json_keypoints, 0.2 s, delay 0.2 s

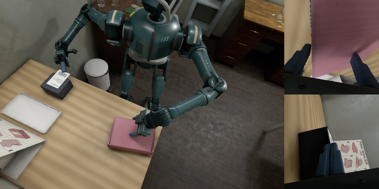R 259 -489 877, 90 45 1, -1 0 100, 0. L 538 -18 911, 0 -51 -86, 100 -3 2, 74. Base. Camera 770 -29 1632, -51 3 -86, -13 98 12
{"right": {"points": [152.0, -542.3, 876.1, 259.6, -488.9, 867.0, 259.4, -488.9, 887.2]}, "left": {"points": [538.0, 42.5, 1014.6, 585.2, -19.5, 911.8, 490.8, -16.8, 910.2]}, "base": [0.0, 0.0, 0.000]}

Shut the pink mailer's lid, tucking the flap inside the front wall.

{"right": {"points": [152.0, -542.4, 876.1, 259.5, -489.0, 867.0, 259.4, -489.0, 887.0]}, "left": {"points": [530.9, 41.5, 1010.6, 584.1, -20.0, 911.3, 493.1, -17.4, 903.0]}, "base": [0.2, 0.0, 0.000]}
